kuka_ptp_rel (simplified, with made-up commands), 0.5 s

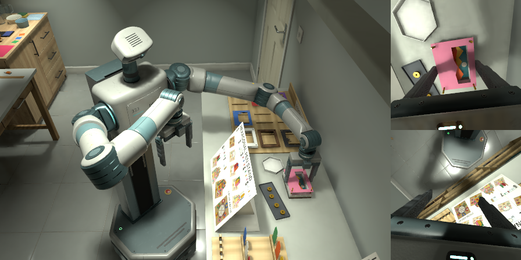R joints 113 22 -82 132 -64 88 -69, 359 -45 337, 0 0 -100, 0 100 0, 128. L joints 70 46 -72 74 75 -89 -18, 695 408 57, 0 0 -100, 70 72 0, 104. Torso joints 739. Base. Camera 1036 -586 1227, -54 52 -67, 71 71 -3

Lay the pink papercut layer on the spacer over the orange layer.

L: PTP_REL {A1 -0.92, A2 -0.26, A3 -0.07, A4 -0.50, A5 -0.45, A6 0.98, A7 -0.21}
L: GRIP(100.3)
